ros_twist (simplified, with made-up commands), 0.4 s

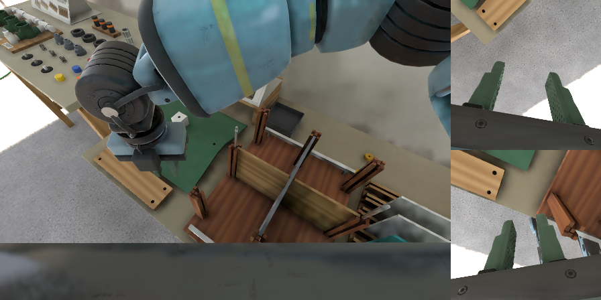R 367 121 967, 0 0 -100, 2 -100 0, 26. L 424 410 1103, -1 1 -100, -100 -2 1, 50. Base. Head 0 56. Camera 180 0 1312, 57 0 -82, 0 -100 0

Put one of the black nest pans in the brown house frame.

right_twist: {linear: {x: 0.001, y: -0.001, z: 0.017}, angular: {x: 0.00, y: 0.00, z: 0.00}}
right_gripper: {position: 0.026}
left_twist: {linear: {x: 0.000, y: 0.000, z: 0.000}, angular: {x: 0.00, y: 0.00, z: 0.00}}
left_gripper: {position: 0.050}
cmd_vel: {linear: {x: 0.000, y: 0.000}, angular: {z: -0.002}}
head: {pan: 0.00, tilt: 0.00}
